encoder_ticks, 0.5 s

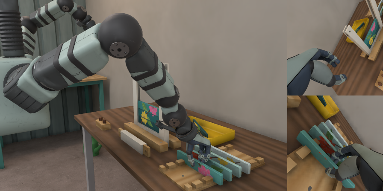R joints 135 47 10 108 16 13 -43, 520 -348 42, 0 -1 -100, 100 0 0, 19, tips 12 23 104, 20 54 106, 6 55 105, -8 34 55. L joints 167 50 51 101 72 -33 -57, 446 269 386, -1 0 -100, -94 34 1, 30, tips 13 -18 104, 20 -61 105, 5 -61 105, -8 -34 55. Torso joints 599. Base. Camera 20 -910 422, 47 86 -21, 87 -49 -3
3585,2584,2160,3280,2232,2192,1564,19,12,23,104,20,54,106,6,55,105,-8,34,55,3950,2613,2633,3196,2863,1677,1395,30,13,-18,104,20,-61,105,5,-61,105,-8,-34,55,599,0,0,2048

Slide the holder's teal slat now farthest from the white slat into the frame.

3560,2573,2171,3267,2225,2196,1571,4,12,30,104,20,47,105,6,45,105,-8,34,55,3950,2613,2633,3196,2863,1677,1395,30,13,-17,104,20,-61,105,5,-61,105,-8,-34,56,599,0,0,2048
